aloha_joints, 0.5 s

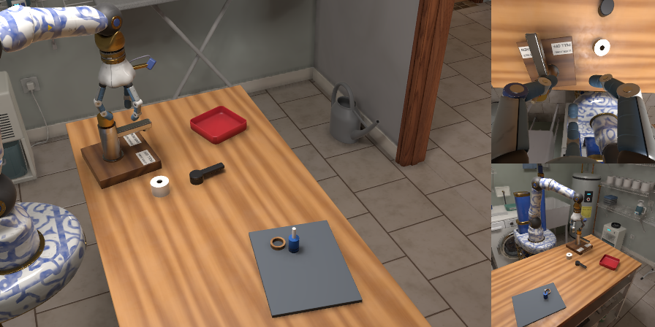R joints -8 6 22 101 -3 73 149, 405 185 1055, 0 0 -100, -47 -88 0, 57, tips 0 -36 147, 31 18 146, -32 18 146. Torso joints 473. Base. Camera 238 -1134 1847, 28 75 -60, 93 -38 -3
[-0.143, 0.112, 0.384, 1.758, -0.048, 1.279, 2.602, 0.40, 0.000, -0.036, 0.147, 0.031, 0.018, 0.146, -0.032, 0.018, 0.146, 0.473, 0.000, 0.000, 0.000]

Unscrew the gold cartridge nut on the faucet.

[-0.285, 0.150, 0.465, 1.717, -0.068, 1.293, 2.828, 0.40, 0.000, -0.036, 0.147, 0.032, 0.018, 0.146, -0.032, 0.018, 0.146, 0.473, 0.000, 0.000, 0.000]
